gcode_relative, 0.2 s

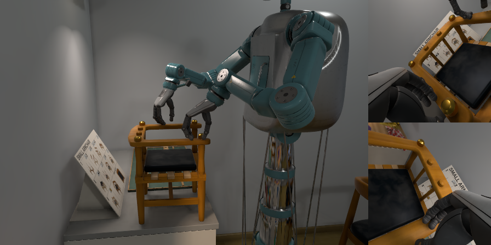R 466 -140 1105, -19 -10 -98, 85 49 -21, 28, tips 15 25 125, 24 68 125, 6 68 125. L 364 140 1105, 0 0 -100, -98 19 0, 28, tips 14 -26 124, 24 -68 125, 7 -68 125. Base. Camera 494 1166 1387, -8 -97 -22, -100 8 -1

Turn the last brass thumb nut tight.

T1 G91 G1 X0.0 Y0.0 Z0.0 A0.0 B0.0 C0.0 S37.9
T2 G91 G1 X-17.7 Y-6.9 Z0.6 A0.0 B0.0 C0.0 S27.2
T2 M100 (thumb) 1.7 1.7 0.5
